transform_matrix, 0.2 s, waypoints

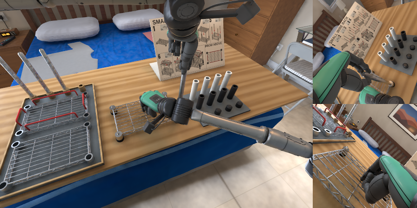R 523 99 233, 28 28 -92, 64 66 40, 0, tips 21 44 80, 17 50 125, 6 44 74, -10 40 66, -22 38 60. L 515 -34 448, 0 2 -100, -99 15 1, 7, tips 16 -35 125, 25 -58 126, 6 -55 125, -10 -40 58, -21 -40 53. Base. Head 6 39. Camera 141 8 685, 68 8 -73, 10 -100 -1
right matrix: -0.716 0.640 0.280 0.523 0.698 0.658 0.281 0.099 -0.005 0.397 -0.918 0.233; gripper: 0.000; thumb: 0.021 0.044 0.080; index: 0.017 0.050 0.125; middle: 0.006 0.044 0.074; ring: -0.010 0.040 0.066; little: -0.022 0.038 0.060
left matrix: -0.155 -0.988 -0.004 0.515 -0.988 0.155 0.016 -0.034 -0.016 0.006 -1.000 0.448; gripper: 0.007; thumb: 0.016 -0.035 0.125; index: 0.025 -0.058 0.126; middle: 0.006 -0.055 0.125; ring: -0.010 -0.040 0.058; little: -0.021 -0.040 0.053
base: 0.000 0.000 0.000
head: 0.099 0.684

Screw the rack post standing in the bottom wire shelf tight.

right matrix: -0.713 0.649 0.265 0.524 0.701 0.664 0.259 0.097 -0.007 0.371 -0.929 0.217; thumb: 0.021 0.044 0.081; index: 0.017 0.050 0.124; middle: 0.006 0.044 0.075
left matrix: -0.593 -0.805 0.003 0.519 -0.805 0.593 0.008 -0.033 -0.008 0.002 -1.000 0.446; gripper: 0.000; thumb: 0.017 -0.049 0.120; index: 0.023 -0.049 0.123; middle: 0.005 -0.051 0.122; ring: -0.010 -0.041 0.058; little: -0.021 -0.041 0.051
